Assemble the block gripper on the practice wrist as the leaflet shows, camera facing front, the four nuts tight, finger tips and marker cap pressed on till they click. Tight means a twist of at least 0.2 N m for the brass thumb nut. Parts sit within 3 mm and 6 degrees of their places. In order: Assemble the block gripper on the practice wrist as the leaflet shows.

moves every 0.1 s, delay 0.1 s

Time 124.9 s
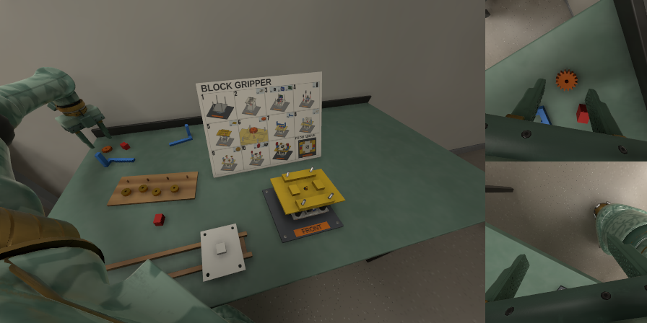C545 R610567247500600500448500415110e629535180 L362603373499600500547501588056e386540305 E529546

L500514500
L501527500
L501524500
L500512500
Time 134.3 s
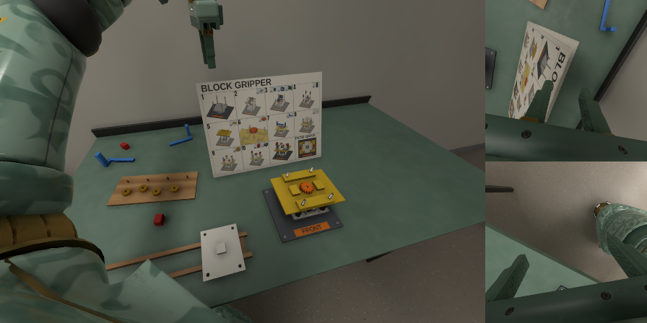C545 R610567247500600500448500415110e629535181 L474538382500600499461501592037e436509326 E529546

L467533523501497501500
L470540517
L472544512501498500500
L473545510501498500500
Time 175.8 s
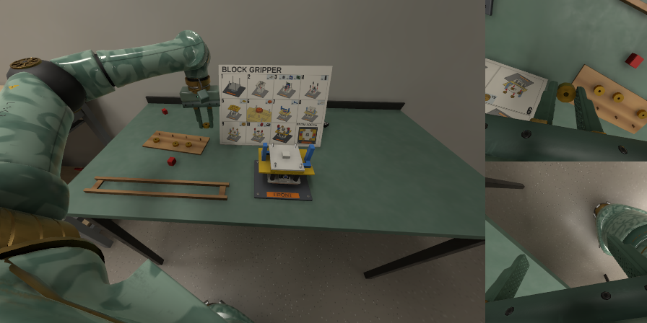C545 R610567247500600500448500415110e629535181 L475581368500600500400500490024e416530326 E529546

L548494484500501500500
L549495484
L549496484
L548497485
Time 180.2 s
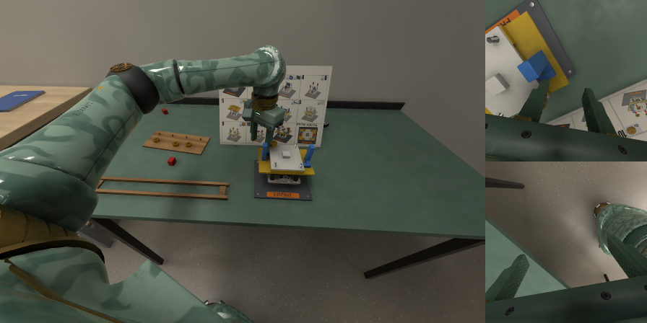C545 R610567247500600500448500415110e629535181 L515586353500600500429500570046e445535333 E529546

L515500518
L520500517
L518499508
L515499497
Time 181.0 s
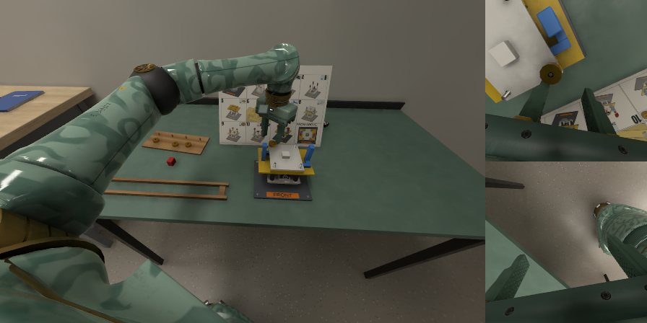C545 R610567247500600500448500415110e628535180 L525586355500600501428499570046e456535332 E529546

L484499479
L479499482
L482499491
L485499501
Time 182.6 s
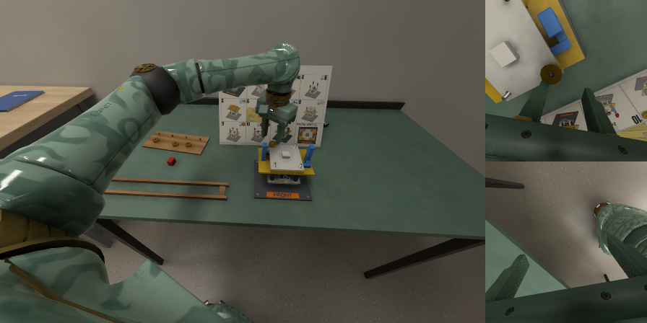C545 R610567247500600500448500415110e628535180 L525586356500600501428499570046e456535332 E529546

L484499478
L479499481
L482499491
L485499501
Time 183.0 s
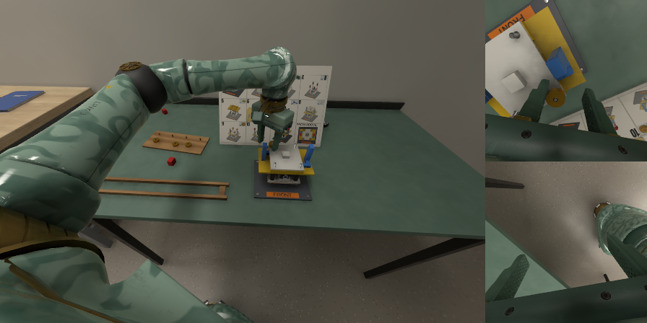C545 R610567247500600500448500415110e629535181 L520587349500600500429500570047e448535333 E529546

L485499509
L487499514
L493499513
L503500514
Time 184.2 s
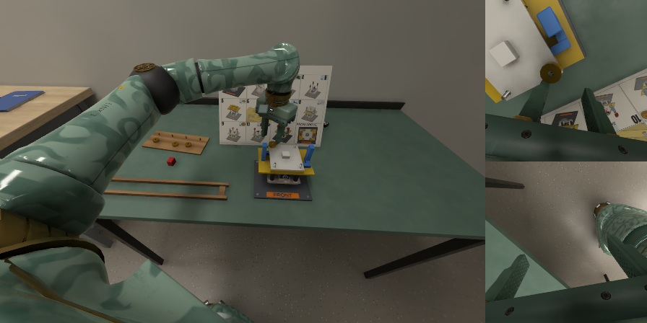C545 R610567247500600500448500415110e628535180 L525586356500600501428499570046e456535332 E529546

L498499478
L497499480499501500494
L499499490
hold
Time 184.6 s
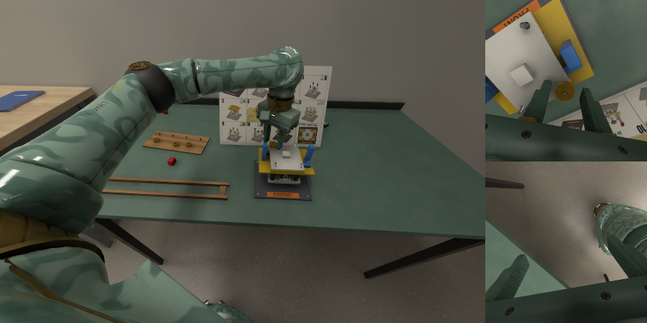C545 R610567247500600500448500415110e629535181 L525586349500600500429500570040e455534332 E529546

hold
L499499499500500500460
hold
hold
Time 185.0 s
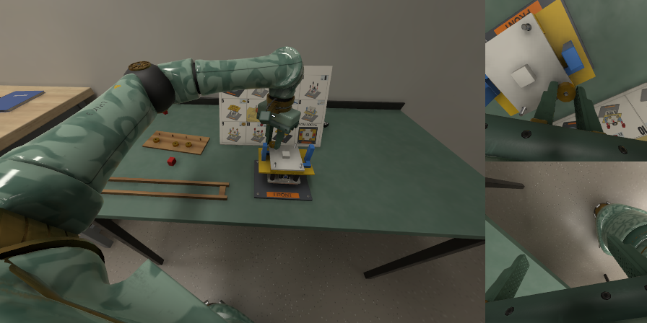C545 R610567247500600500448500415110e628535181 L525587349500600500429500570024e454534332 E529546

hold
L499499500500512501500
L499499500500534501500
L499499500500550500500
L499499500500555500500
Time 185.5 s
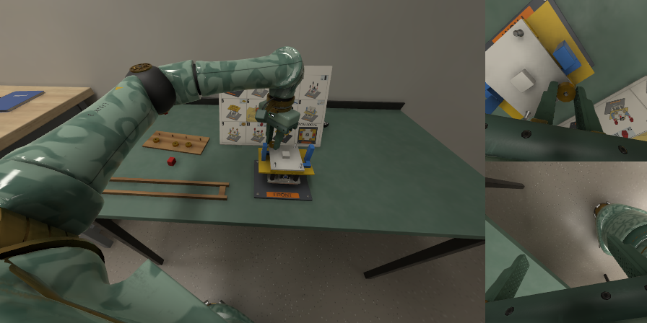C545 R610567247500600500448500415110e628535181 L525586349500600500454500589024e455537332 E529546

L499499500500555500500
L500499500500557500500
L500500499500556500500
L500500499500556500500e503520498
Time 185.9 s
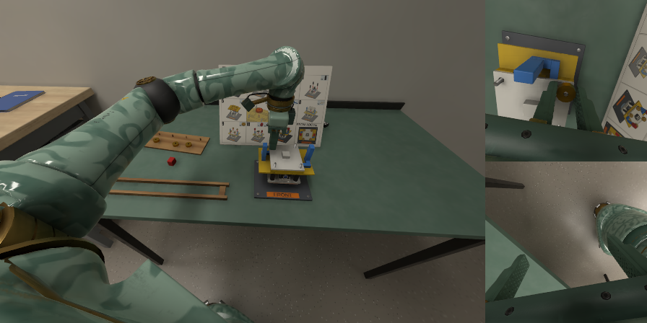C545 R610567247500600500448500415110e629535181 L525586349500600499533501594024e456543332 E529546

L500500499500556500500
L500500499500556500500
L499500499500544500500
L499500498500522500500
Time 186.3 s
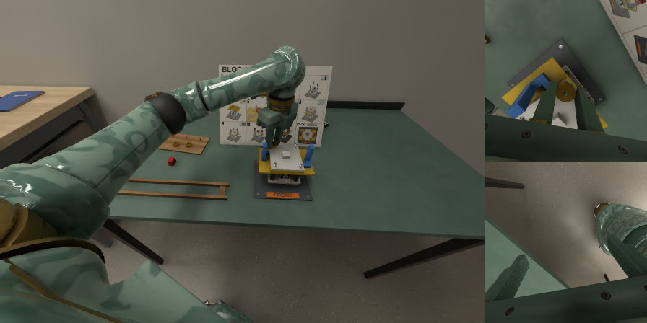C545 R610567247500600500448500415110e629535180 L525586349499600499590501543024e457550332 E529546

hold
L499500498500501500500
hold
L499500498500508500500
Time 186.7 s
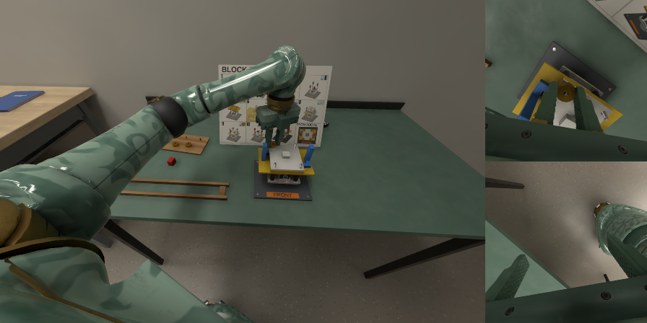C545 R610567247500600500448500415110e628535180 L525586349500600500594501533023e458550331 E529546

L499500498500522500500
L499500498500525500500
L499500499500515500500
hold
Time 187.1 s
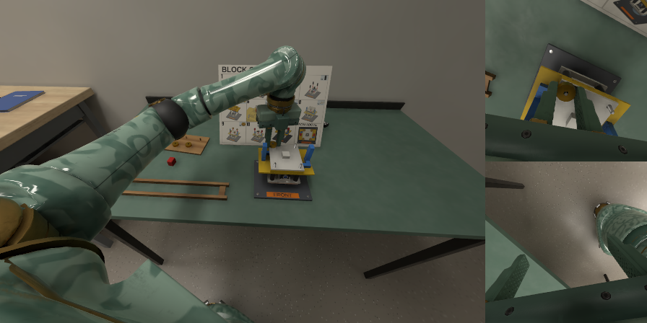C545 R610567247500600500448500415110e628535181 L525586349500600500600500509024e458552331 E529546

hold
L499500499500501500510
L499500499500501500507
hold
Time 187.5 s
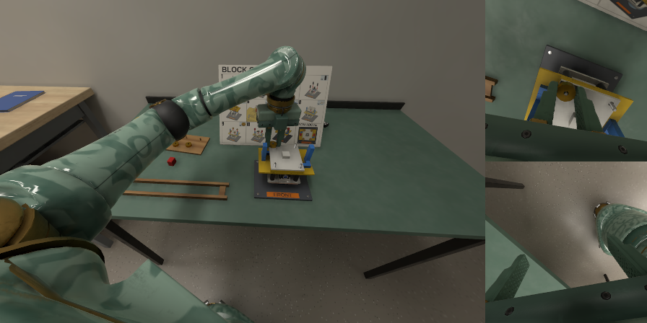C545 R610567247500600500448500415110e629535181 L525587349500600500600500508032e458552331 E529546

hold
L499497499
L499482500
L496470501500499500500
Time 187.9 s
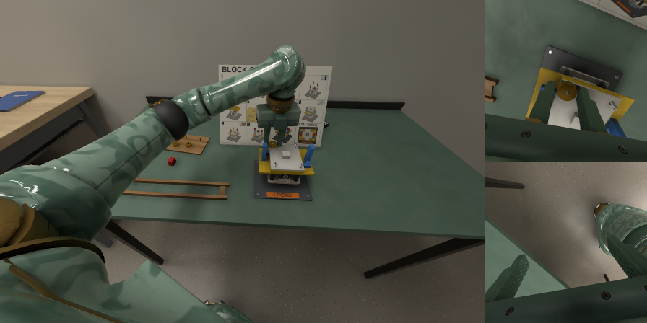C545 R610567247500600500448500415110e629535180 L525584349500600500600500507031e458550331 E529546

L478479506500497500500
L459495512499495500507e461492504
L448505516499495500500
L446507516500494500500
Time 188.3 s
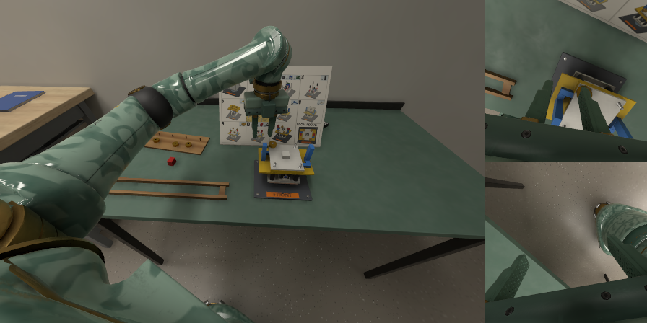C545 R610567247500600500448500415110e629535180 L514579353500600499599500512038e450545333 E529546

L447507515500494500500
L448508515500494501500
L448508516500494501500
L448508516499494500500
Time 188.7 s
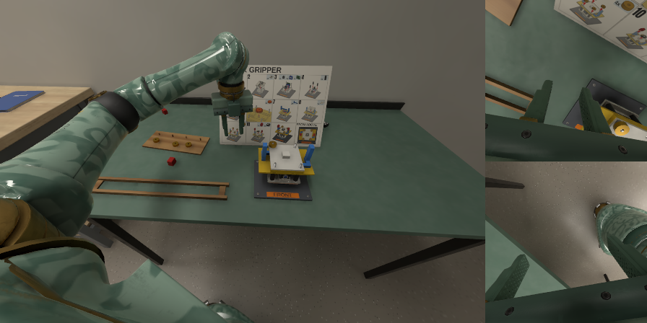C545 R610567247500600500448500415110e629535180 L488583360500600500598500522038e426548330 E529546

L447508515499494500500
L447509515500494501500
L449509515500495501500
L449510516500495500500e473507485
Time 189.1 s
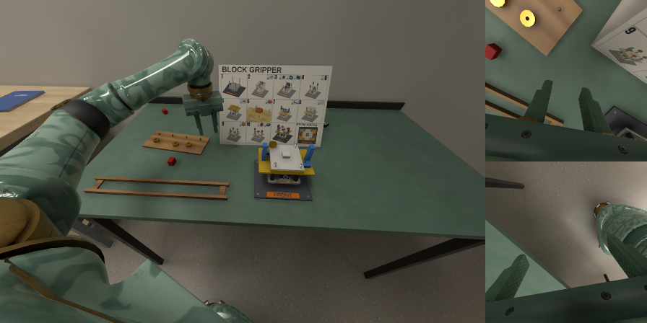C545 R610567247500600500448500415110e629535180 L466587367500600499595500530038e411550324 E529546

L448510516500494500500
L448511515500494501500
L448511515501494501500
L449511515501494500500
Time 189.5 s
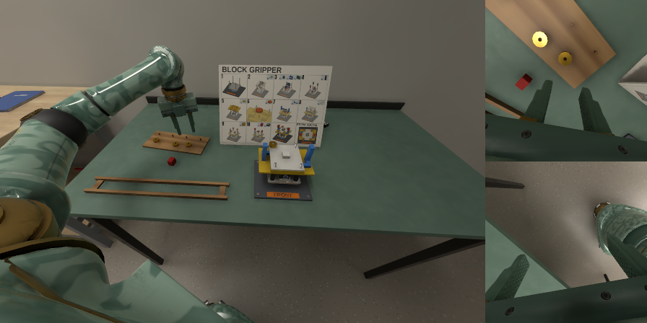C545 R610567247500600500448500415110e629535180 L444592374500600499593500538038e401551318 E529546

L448512516500494500500
L449513516500494500500
L450515515501494501500
L452517514501494501500
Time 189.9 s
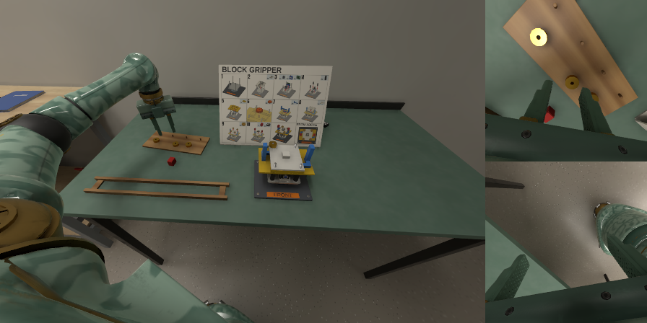C545 R610567247500600500448500415110e629535180 L422598381501600499589500546038e396552314 E529546

L460516511501494500500
L472513508501495500500
L485507505500497501500
L496502502
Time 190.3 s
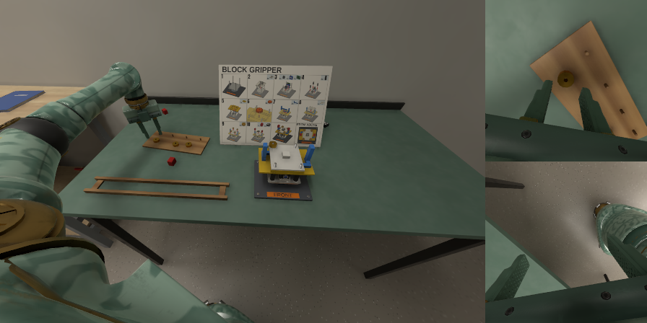C545 R610567247500600500448500415110e629535180 L410603385501600499585500552038e397553314 E529546

hold
hold
hold
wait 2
L501499499
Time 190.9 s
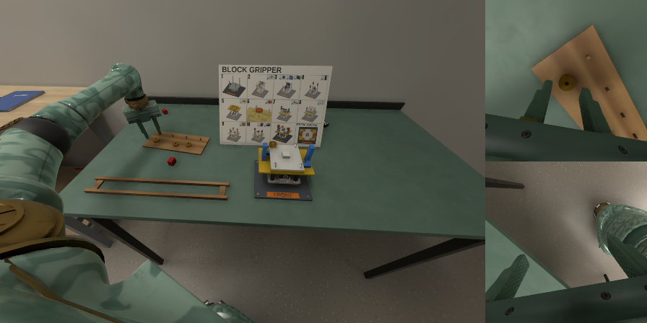C545 R610567247500600500448500415110e629535181 L410603385500600499585501552038e397553314 E529546

hold
hold
hold
L500511501
L500520501
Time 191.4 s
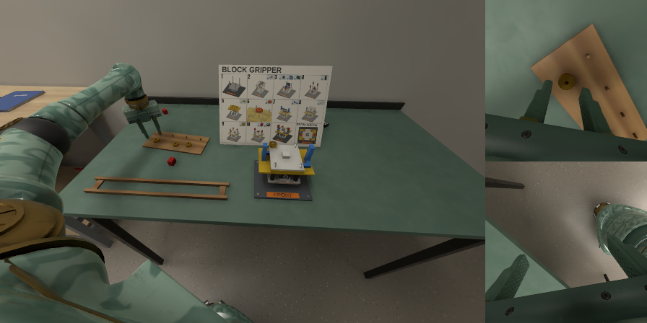C545 R610567247500600500448500415110e629535181 L410604385500600499585501552038e397554314 E529546

L499519500501501500500
L500511500
hold
hold
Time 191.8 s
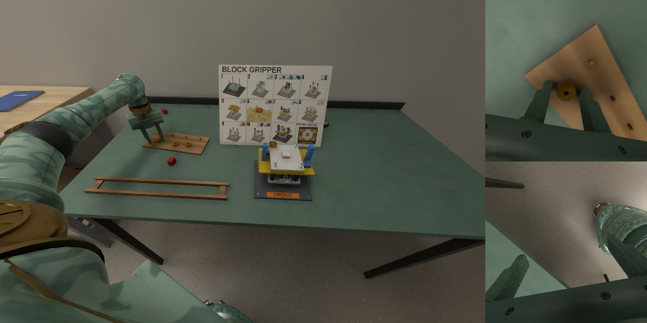C545 R610567247500600500448500415110e629535181 L410611385500600500586500552038e397556314 E529546

hold
L499500499500500500462
hold
hold
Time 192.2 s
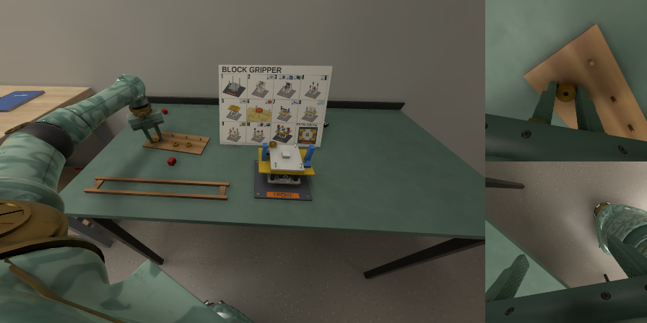C545 R610567247500600500448500415110e629535181 L410611385500600500586500552024e397556314 E529546

hold
L500490500
L500474500
L505461497500497500500
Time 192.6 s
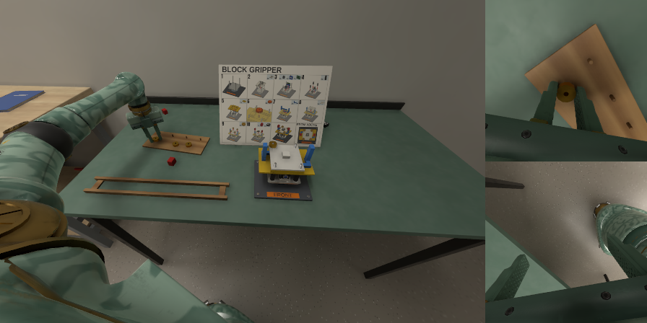C545 R610567247500600500448500415110e629535180 L410606385500600500586500552024e396554314 E529546

L514455493500493500500
L523457488499490500500
L531462484499489500500
L537469481499488500500
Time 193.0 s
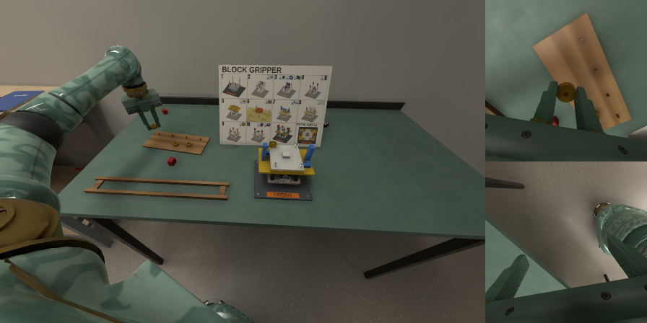C545 R610567247500600500448500415110e629535181 L419588381500600500578500562024e395548314 E529546

L541474479499488499500
L543478479499489499500
L545481478499489500500
L546484477499488500500
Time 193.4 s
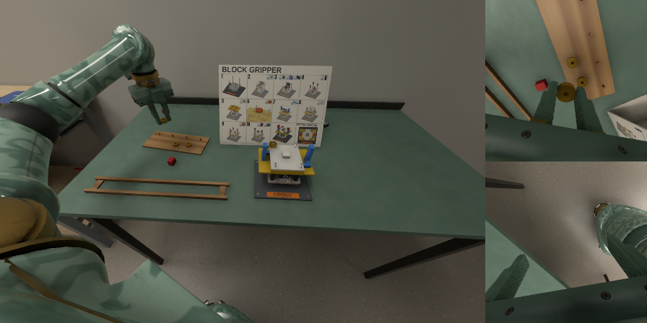C545 R610567247500600500448500415110e629535181 L436578372500600500567500574024e397545315 E529546

L547487476499488499500
L547489476499489499500
L548490476499489499500
L548491477500488500500
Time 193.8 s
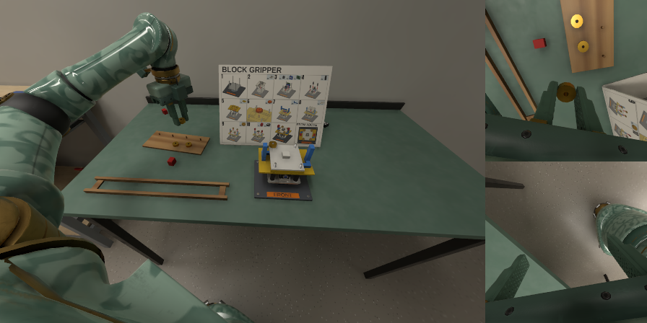C545 R610567247500600500448500415110e629535181 L456574362500600500553500585024e402542320 E529546

L548492476500488500500
L547493476499489499500
L547494476499489499500
L547495477500489500500
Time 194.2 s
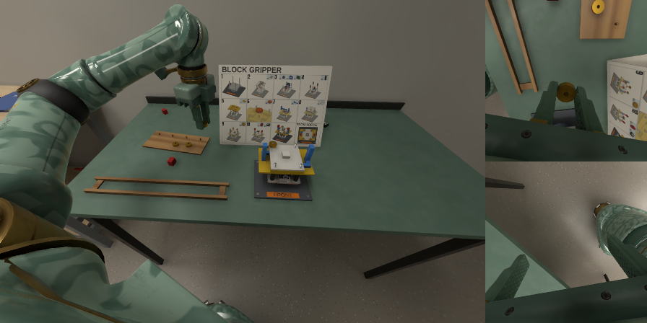C545 R610567247500600500448500415110e629535181 L477571352500600499538501593024e413538326 E529546

L547496477500489500500
L547497476500489499500
L547498476500488499500
L547499476500488499500
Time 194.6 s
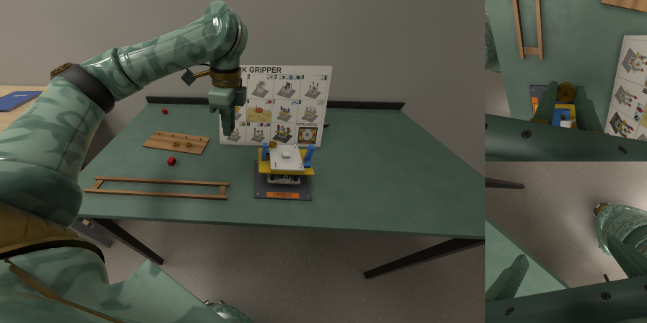C545 R610567247500600500448500415110e629535181 L497570342499600500521500598024e428533330 E529546

L547499476500489499500e542495507
L547500477500489499500e543494504
L547502477499489499500e543493501
L542502479500489499500e540494499
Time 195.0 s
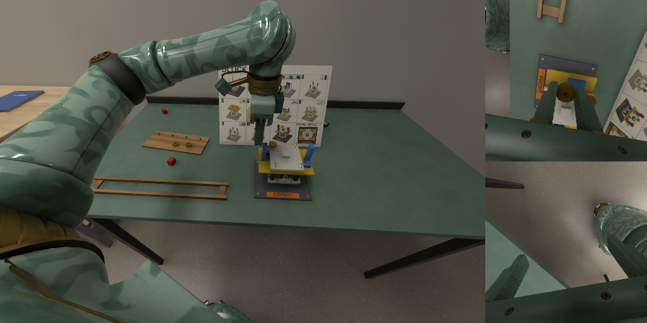C545 R610567247500600500448500415110e629535181 L517570332499600500504501600024e446530332 E529546

L533503483500489499500
L521510490500492499500
L510523495500496499500
L502524498
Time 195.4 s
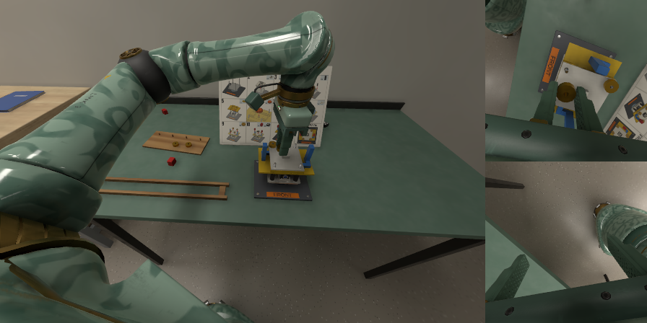C545 R610567247500600500448500415110e629535181 L527575327499600500493500600024e455531332 E529546

L499513500
L499502500500500500500
hold
hold
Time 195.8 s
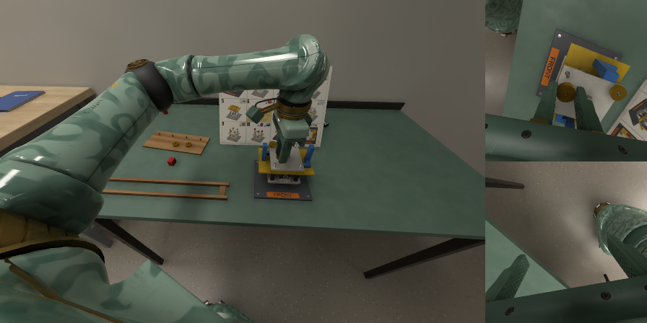C545 R610567247500600500448500415110e629535181 L527579327500600500492500600024e455533332 E529546

L495506499
L490512499
L492511499
L497506499
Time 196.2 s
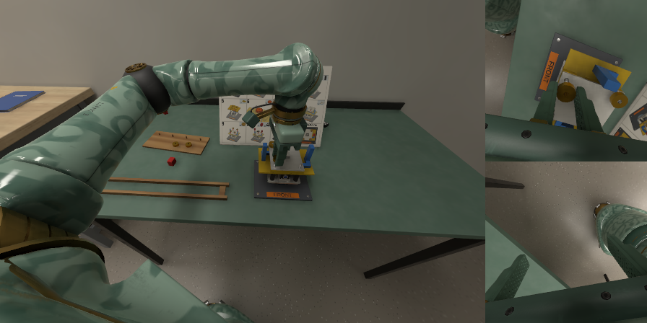C545 R610567247500600500448500415110e629535180 L524582327500600500493500600024e453536333 E529546

L500504500
L500504500
L499507500
L500510499500504500500
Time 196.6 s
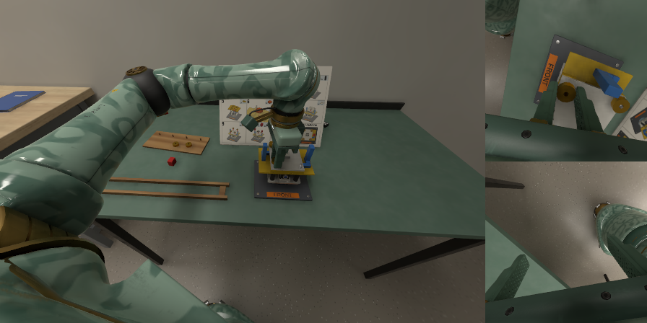C545 R610567247500600500448500415110e629535181 L524585327499600500493500600024e452537333 E529546

L500506499500524500500
L500501499500545500500e502519500
L500501499500555500500
L500501499500554499500
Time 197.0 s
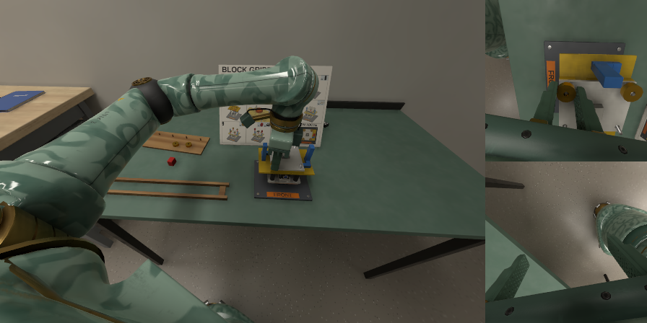C545 R610567247500600500448500415110e629535180 L524586327499600500546500589024e453544333 E529546

L500501499500534500500
L500501499500513500500
hold
hold
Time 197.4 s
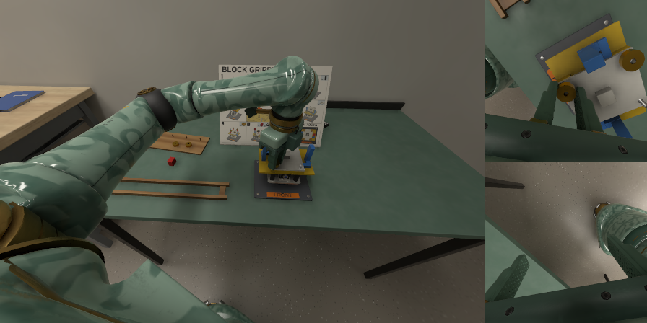C545 R610567247500600500448500415110e629535181 L524586327499600500570500571024e454546332 E529546

L500501499500500500510
L500501499500500500507
hold
hold
L499499499500500500515
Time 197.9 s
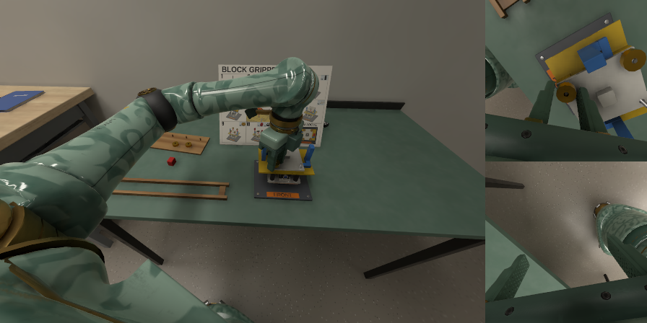C545 R610567247500600500448500415110e629535181 L524586327499600500570500571031e454546332 E529546

L495500496
L493500492
L499499489
L506499488
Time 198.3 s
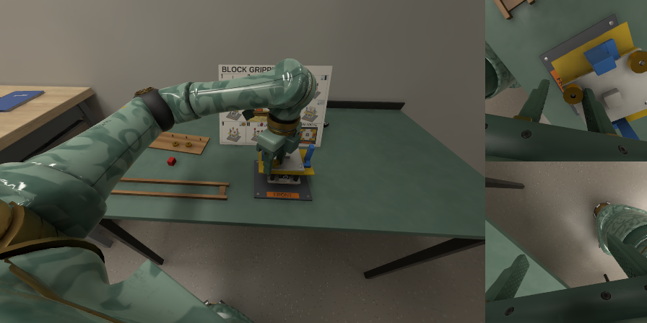C545 R610567247500600500448500415110e629535180 L523586324499600500570500571047e453546332 E529546

L506499487499500500500
L501499487
L493499486e497502500
L488499486
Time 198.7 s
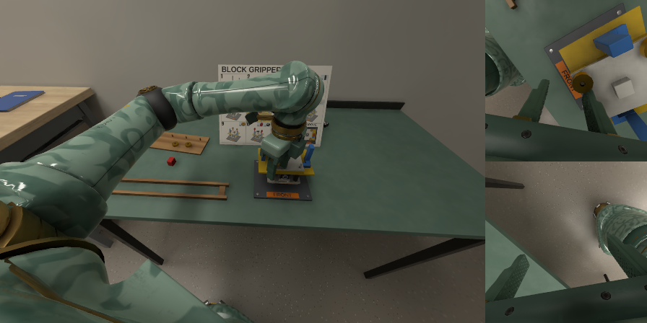C545 R610567247500600500448500415110e628535180 L523586319500600499570501571047e454546332 E529546

L486499491
L487500498
L483500510
L479500520
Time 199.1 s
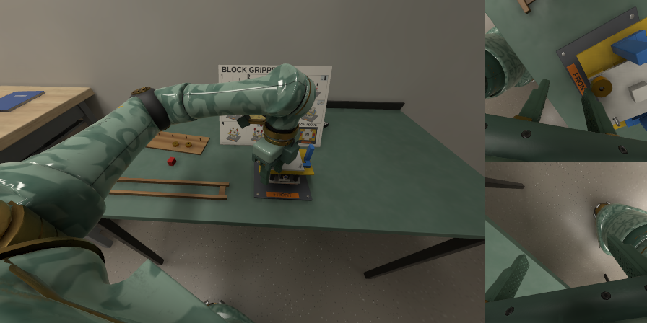C545 R610567247500600500448500415110e628535181 L518586318500600499571501571045e448546333 E529546

L484500523
L495500518
L507500515
L512500513
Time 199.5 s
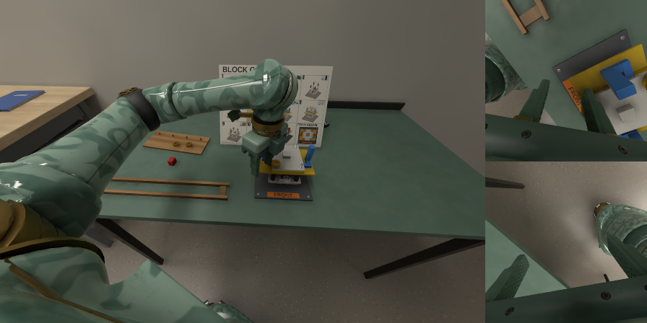C545 R610567247500600500448500415110e629535181 L515586325499600499570501571045e445546333 E529546

L513500508
L514500501
L518499490
L521499480
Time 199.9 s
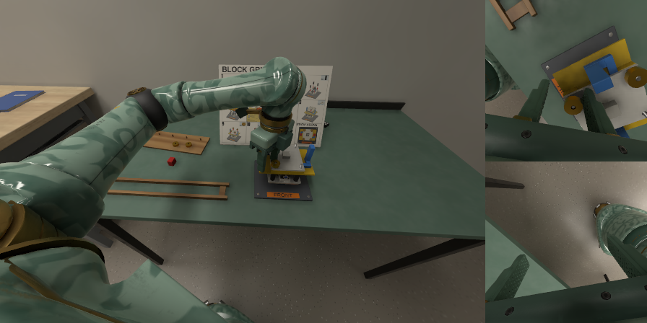C545 R610567247500600500448500415110e629535180 L521586326499600499570501572047e450546332 E529546

L515499480e516502499
L504499484
L494499486
L488499487
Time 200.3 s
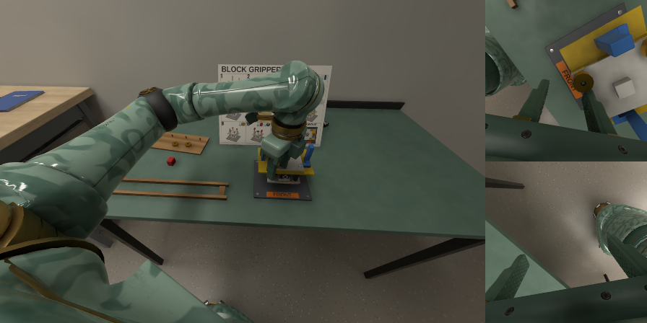C545 R610566247500600500448500415110e628535180 L523586319499600499570501571047e454546332 E529546

L486499491
L487500498
L482500510
L479500520
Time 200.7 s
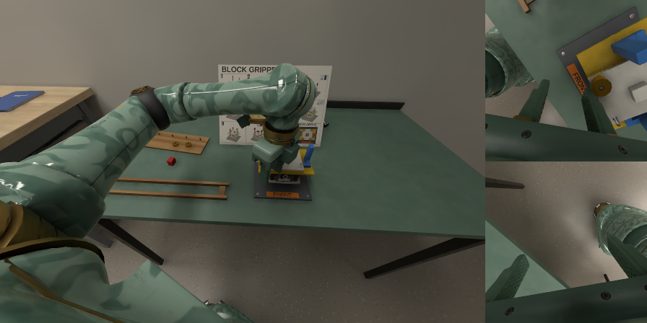C545 R610567247500600500448500415110e628535181 L518586317500600499571501571045e448546333 E529546

L484500523
L495500518
L506500515
L513500514
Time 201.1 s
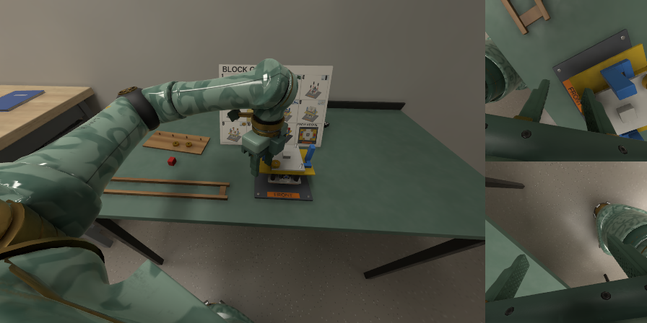C545 R610566247500600500448500415110e629535181 L515586325499600499570501571046e444546333 E529546

L514500509
L514499501
L518499489e518503499
L521499480
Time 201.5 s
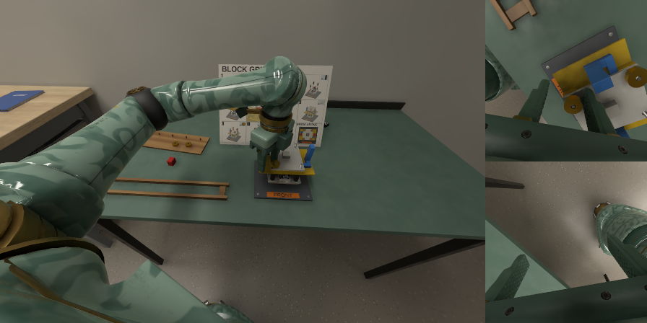C545 R610566247500600500448500415110e629535180 L521586326499600500570501572047e450546332 E529546

L515499480
L504499484
L494499486
L488499486
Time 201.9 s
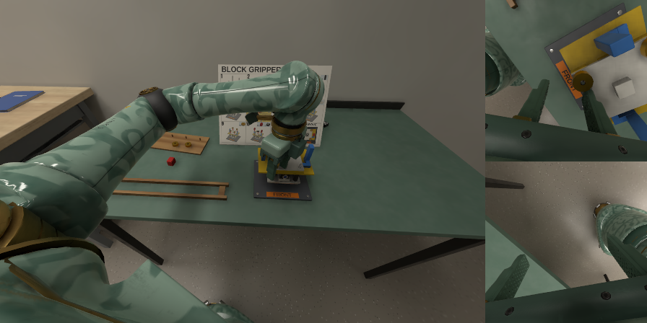C545 R610567247500600500448500415110e628535180 L523586319499600500570501571047e454546332 E529546

L486499491
L487500498
L483500510
L479500519
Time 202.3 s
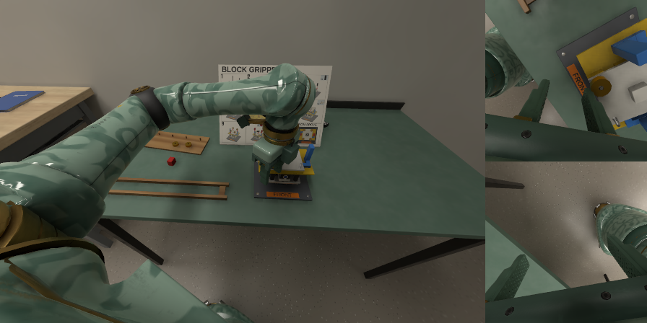C545 R610567247500600500448500415110e628535181 L518586318500600499571501571045e448546333 E529546

L484500522
L496500518
L507500516
L513500515
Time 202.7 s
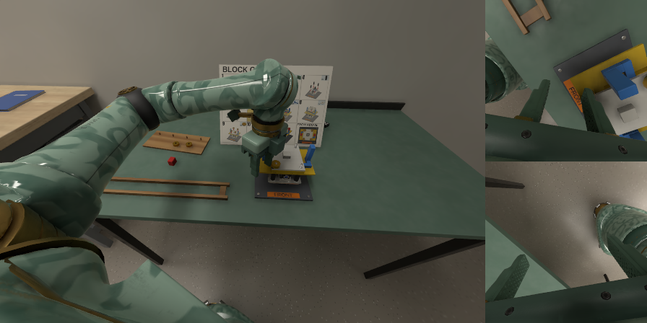C545 R610566247500600500448500415110e629535181 L515586324499600498570502571043e445546333 E529546

L516500512
L516500504e514505499
L519500499
L521499497501500499494
